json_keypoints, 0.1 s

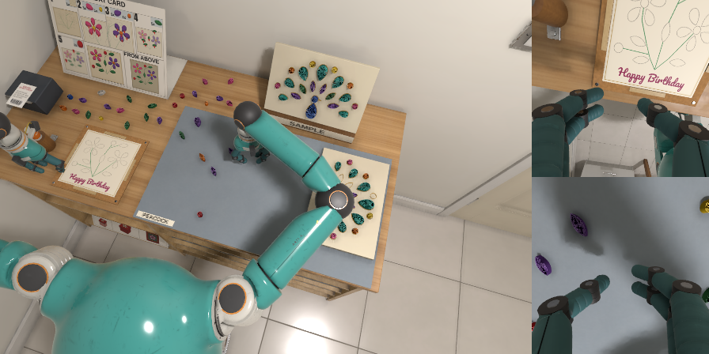R 530 -189 869, 0 0 -100, 36 -93 0, 26, tips 0 -22 145, 12 21 147, -12 21 147. L 393 384 912, 1 0 -100, 0 -100 0, 40, tips 0 29 145, 12 -28 147, -12 -28 147. Base. Camera 65 -296 1812, 40 5 -92, 14 -99 1
{"right": {"points": [530.9, -188.4, 988.5, 522.2, -167.3, 868.5, 538.5, -209.9, 868.5], "thumb": [0.0, -21.5, 145.3], "index": [11.5, 21.3, 147.0], "middle": [-11.5, 21.0, 146.8]}, "left": {"points": [392.2, 383.8, 1031.7, 393.3, 354.1, 911.7, 393.3, 414.2, 911.9], "thumb": [0.0, 29.3, 145.4], "index": [11.5, -27.8, 146.8], "middle": [-11.5, -27.8, 146.8]}, "base": [0.0, 0.0, 0.000]}

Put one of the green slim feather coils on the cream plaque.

{"right": {"points": [550.5, -127.9, 988.5, 539.9, -106.4, 868.7, 559.6, -147.8, 868.3], "thumb": [0.0, -21.6, 145.3], "index": [11.5, 21.8, 146.9], "middle": [-11.5, 20.9, 146.9]}, "left": {"points": [392.4, 384.0, 1031.6, 393.5, 354.2, 911.6, 393.5, 414.2, 911.7], "thumb": [0.0, 29.6, 145.7], "index": [11.5, -27.8, 146.9], "middle": [-11.5, -27.8, 146.9]}}
